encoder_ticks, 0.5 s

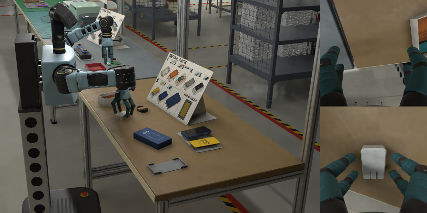R joints 101 28 -106 119 93 -76 139, 356 -44 31, 0 0 -100, 64 -77 0, 60, tips 19 -38 131, 19 38 131, -19 39 131, -19 -38 131. L joints -38 87 66 123 104 -115 123, 330 387 197, 0 0 -100, 0 -100 0, 112, tips 19 66 131, 19 -66 131, -19 -66 131, -19 66 131. Torso joints 595. Base. Camera 41 -2232 962, 21 90 -38, 97 -22 1
3192,2367,846,3399,3109,1181,3631,60,19,-38,131,19,38,131,-19,39,131,-19,-38,131,1620,3033,2798,3445,3229,739,3448,112,19,66,131,19,-66,131,-19,-66,131,-19,66,131,595,0,0,2048

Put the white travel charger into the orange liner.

3181,2365,837,3397,3094,1190,3633,61,19,-39,131,19,38,131,-19,39,131,-19,-39,131,1620,3033,2798,3445,3229,739,3448,112,19,66,131,19,-66,131,-19,-66,131,-19,66,131,595,0,0,2048
